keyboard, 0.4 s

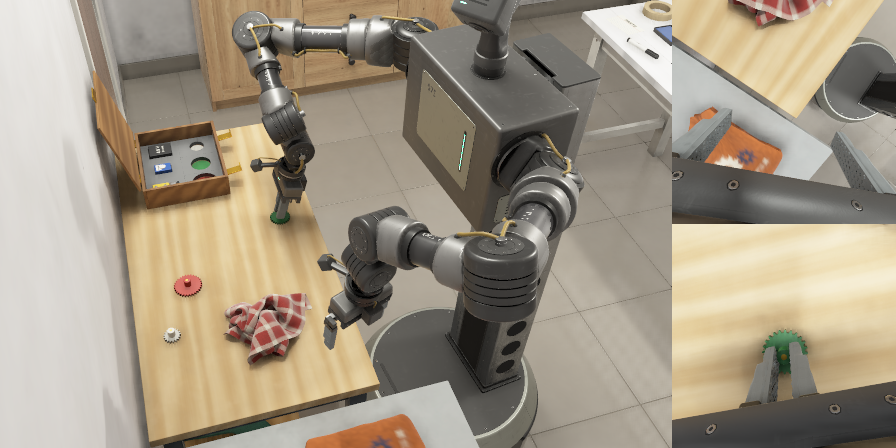R -136 1285 1332, -24 97 -7, -28 0 96, 14. L 41 1112 837, -9 99 12, 79 0 62, 110. Base. Camera 2111, 0 71 71, 100 -1 0

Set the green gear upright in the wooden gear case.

R> a23 r62 w19 x14
